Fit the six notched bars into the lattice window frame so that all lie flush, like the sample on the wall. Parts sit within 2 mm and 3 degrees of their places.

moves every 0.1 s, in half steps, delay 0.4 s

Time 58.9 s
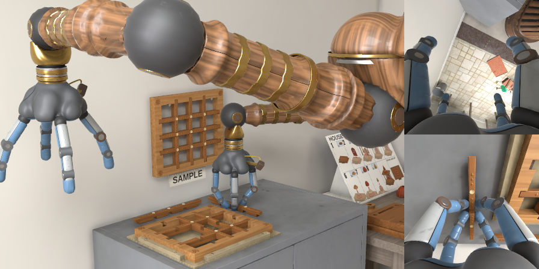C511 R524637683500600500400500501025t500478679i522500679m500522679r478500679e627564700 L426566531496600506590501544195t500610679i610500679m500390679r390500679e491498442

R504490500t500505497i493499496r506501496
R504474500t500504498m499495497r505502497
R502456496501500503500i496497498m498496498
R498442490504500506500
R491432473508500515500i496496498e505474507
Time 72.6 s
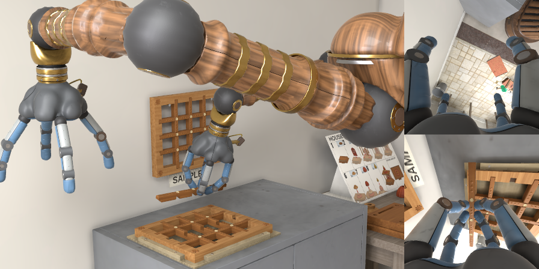C511 R500614651471594517494516402020t500480678i520501678m501520678r480499678e605531696 L426566531496600506590501544195t500610679i610500679m500390679r390500679e491498442

R506514454492500476500e446504474
R463542492493500461500
R452550516495500466500
R465554525496500478500
R484546519498500490500
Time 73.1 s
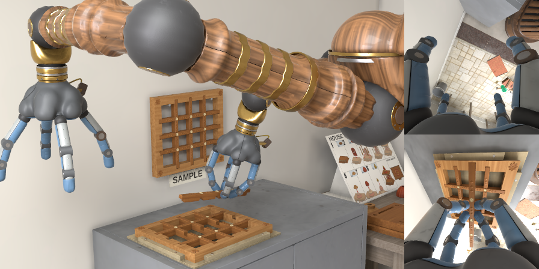C511 R515611628472595510494509401020t500481678i520501678m501520678r481500677e607530697 L426566531496600506590501544195t500610679i610500679m500390679r390500679e490497442

R498536508
R504524502
R502516501t501503499i495495498m496497499r503504499
R500508500t501502499i496496498m496498499r502503499
R502504501
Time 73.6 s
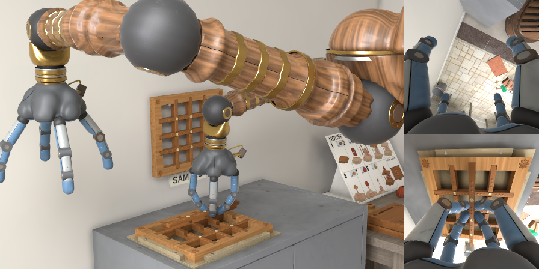C511 R506624631494600507496506400020t500481678i520501678m501520678r480500677e593537689 L425567531496600506590501544195t500610679i610500679m500390679r390500679e490497442

hold
hold
hold
hold
hold
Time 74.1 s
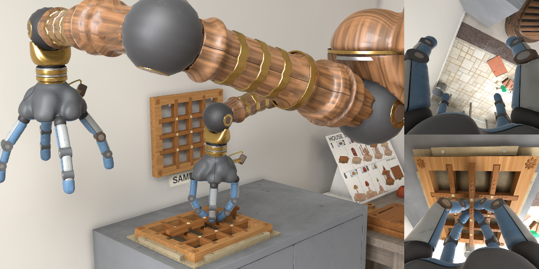C511 R506628631494600507496507400021t500480678i520501678m500520678r480500678e592540689 L425567531496600506590501544195t500610679i610500679m500390679r390500679e490497442

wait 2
R501500498
R499504497502498501500
R499506497
R501508498
R503508499501500498500
